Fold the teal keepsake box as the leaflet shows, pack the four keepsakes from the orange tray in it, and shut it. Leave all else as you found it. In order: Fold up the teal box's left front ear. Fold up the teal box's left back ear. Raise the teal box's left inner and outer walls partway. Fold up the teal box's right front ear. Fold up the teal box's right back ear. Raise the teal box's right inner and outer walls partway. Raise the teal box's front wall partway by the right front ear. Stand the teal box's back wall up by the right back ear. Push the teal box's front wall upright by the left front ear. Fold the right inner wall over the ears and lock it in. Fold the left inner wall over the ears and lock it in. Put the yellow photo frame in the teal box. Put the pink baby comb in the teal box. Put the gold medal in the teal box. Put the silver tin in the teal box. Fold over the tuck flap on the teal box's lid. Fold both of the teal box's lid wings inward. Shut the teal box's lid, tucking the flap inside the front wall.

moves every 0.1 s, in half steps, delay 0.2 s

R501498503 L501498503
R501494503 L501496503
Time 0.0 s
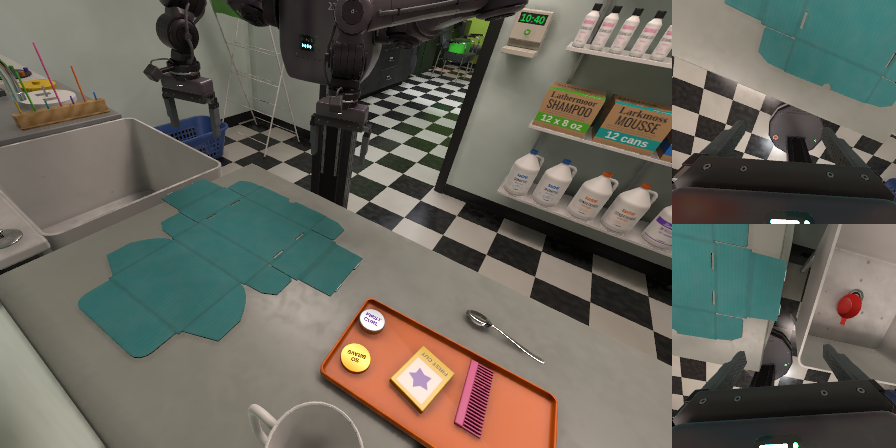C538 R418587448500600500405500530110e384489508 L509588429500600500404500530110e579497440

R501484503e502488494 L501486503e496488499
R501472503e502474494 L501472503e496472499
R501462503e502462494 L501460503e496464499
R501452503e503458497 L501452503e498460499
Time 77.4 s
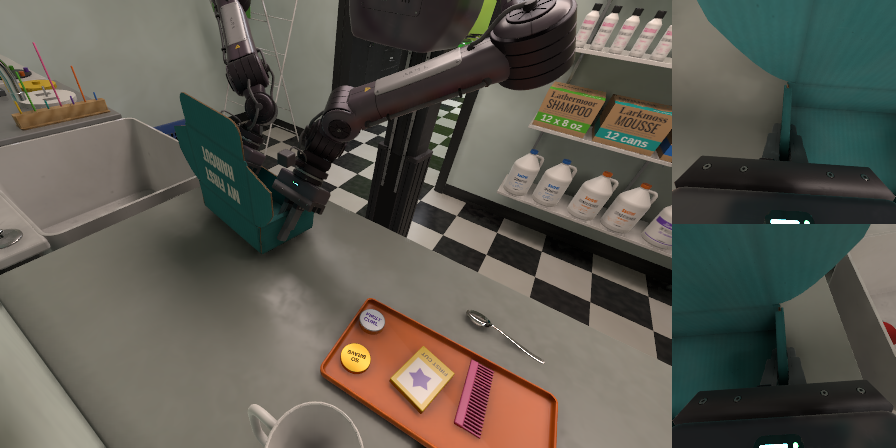C538 R444608412458582461429497570009e441514503 L481608375460582459430501571009e567511369

hold
hold
hold
hold
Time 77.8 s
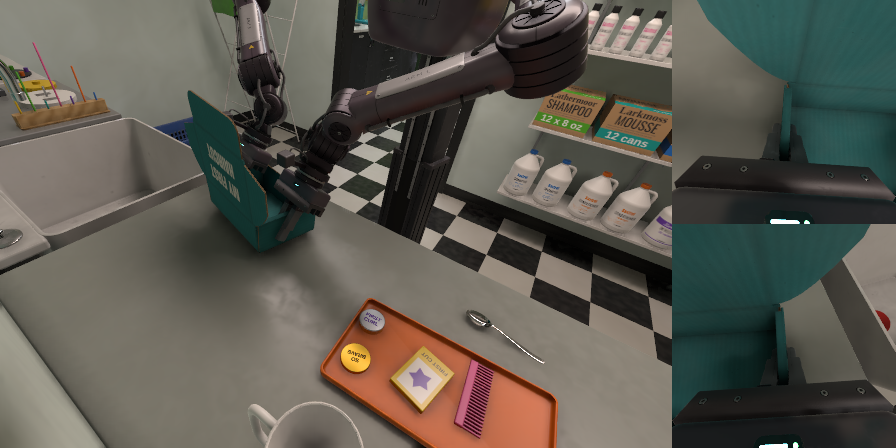C538 R444609415456582464433497574009e444514505 L479608376458582461434501575009e566512366

hold
hold
hold
hold
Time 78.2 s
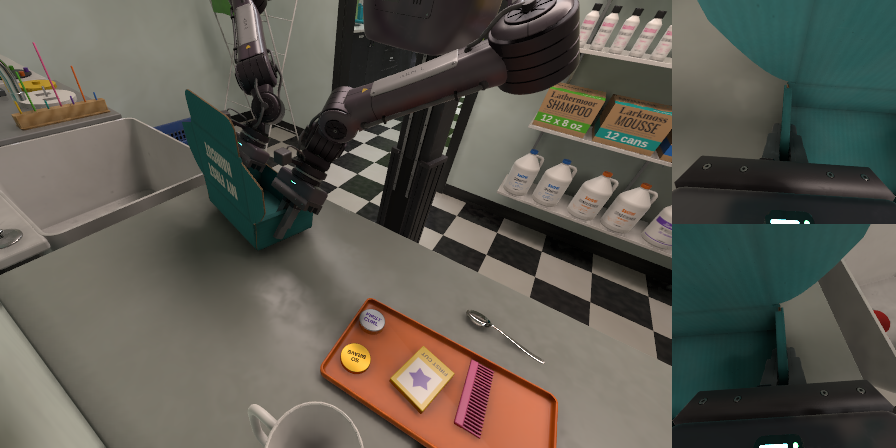C538 R444608415456582463433497574009e444514505 L479608376458582461434501575009e566511366

hold
hold
R501506503500500500500 L502506501500500500500
R504512501 L504514501
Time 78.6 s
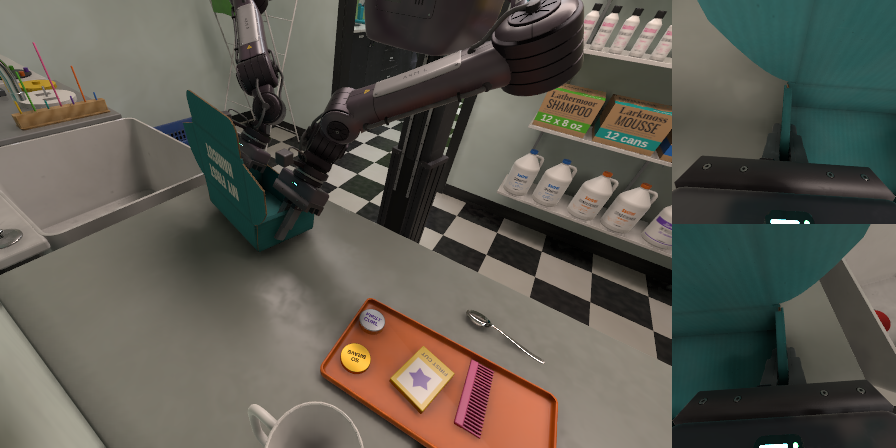C538 R444609415456582463433497574009e444514505 L479608376458582461434501575009e566511366

R504514501 L504516501
R500514500501500503521 L502514501496500499521
R499508502 L502510501
hold
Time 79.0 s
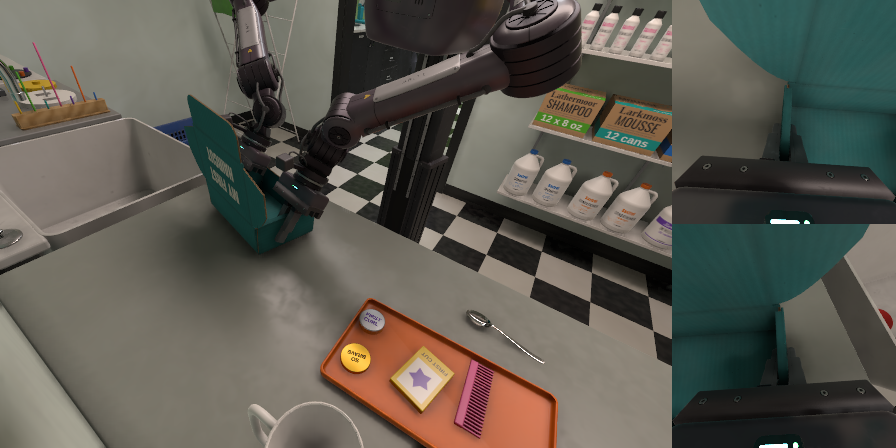C538 R444611415456582463433498574009e445515504 L479611376457582462434500575009e566513367

hold
hold
R502498501500500500500
hold
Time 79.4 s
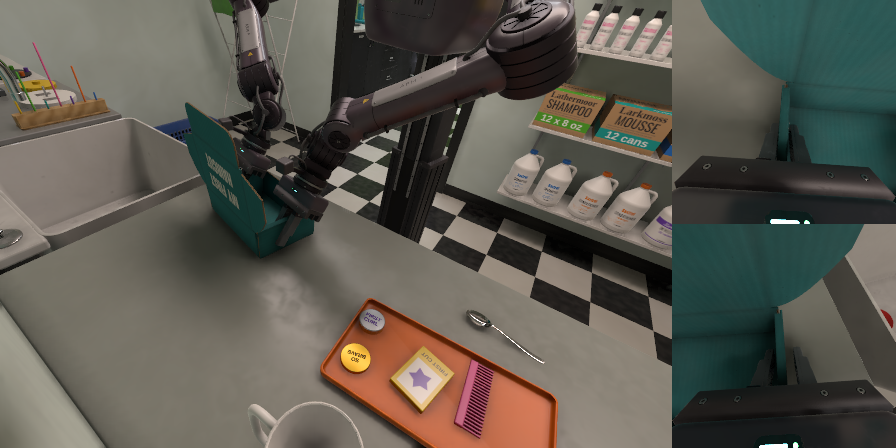C538 R444612415456582463433497574030e445515504 L479612376458582461434501575028e566513367

hold
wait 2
R503498503
R504498506 L504496501
hold
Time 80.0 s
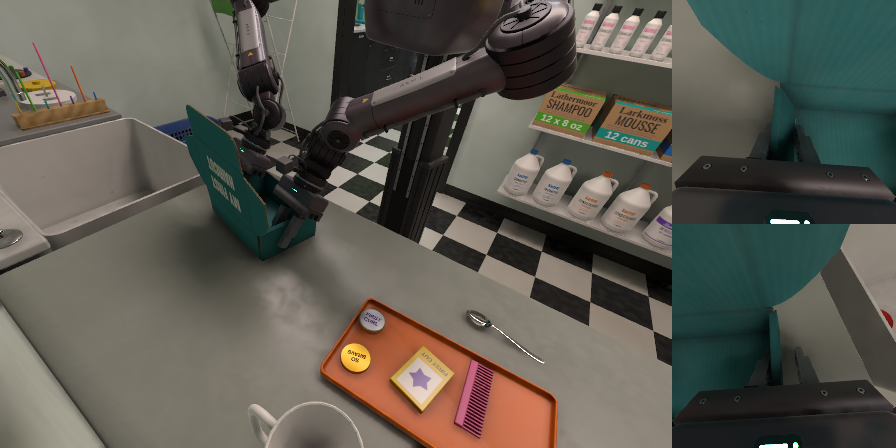C538 R444612415456582463433497574030e445515504 L479612376458582461434502575030e566513367

hold
hold
R501498503500500500477 L502500501500500500470
hold
hold
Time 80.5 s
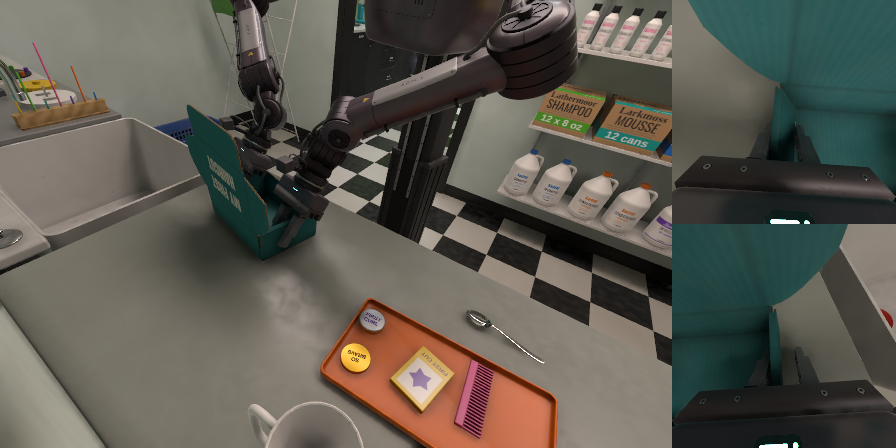C538 R444612416456582463433497574030e445515504 L479612376458582461434501575030e566513367

hold
L501498503
hold
hold
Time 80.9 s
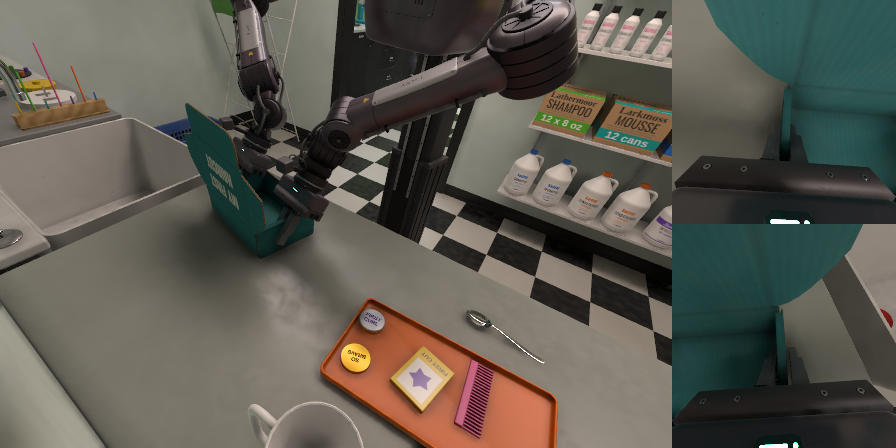C538 R444612416457582463433498574010e445515504 L479612376458582461434501575009e566513367

hold
R499498502502500501497
hold
hold
hold
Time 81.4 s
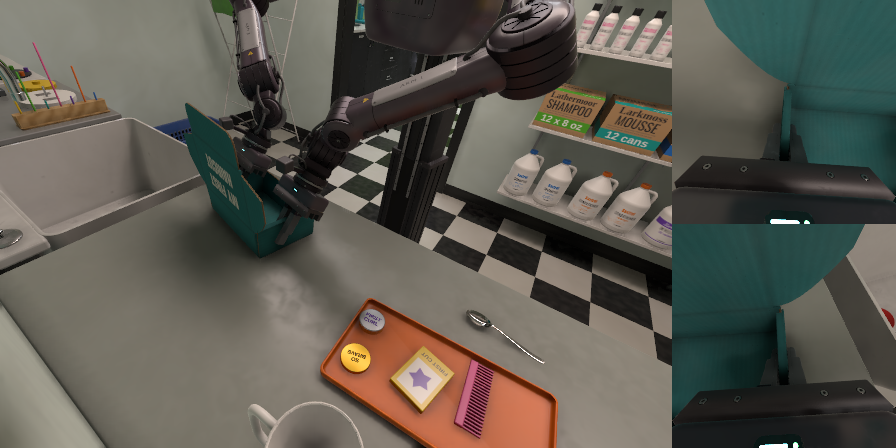C538 R444612416457582463433498574009e445515505 L479612376458582461433501575009e566513367

hold
hold
L504498501498500499510
L504498501498500499504
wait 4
L503498499
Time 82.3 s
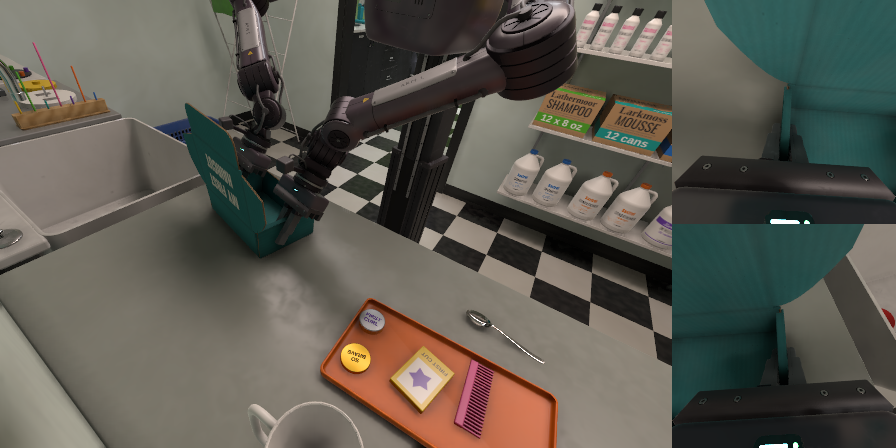C538 R444612415457582463432498574009e445515505 L479612376458582461433501574013e566513367

L506502496
L509504493500500500500
L510508491
L509512493
L509516493
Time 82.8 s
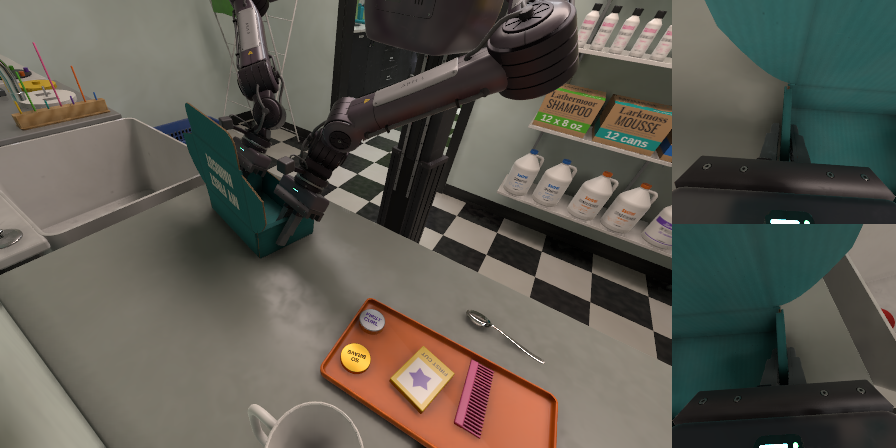C538 R444612415457582463432498574009e445515504 L479612376457582461434500575014e567513367

L509516493
L509516493
L509518493
L509520493
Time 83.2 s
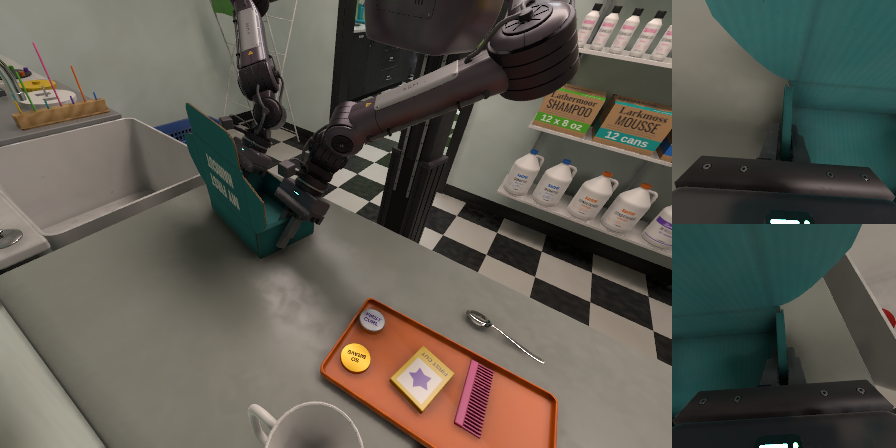C538 R444612415457582462432498574009e445515504 L479614376457582462434500575013e566514367

L509522493
hold
hold
L507510494e490500503
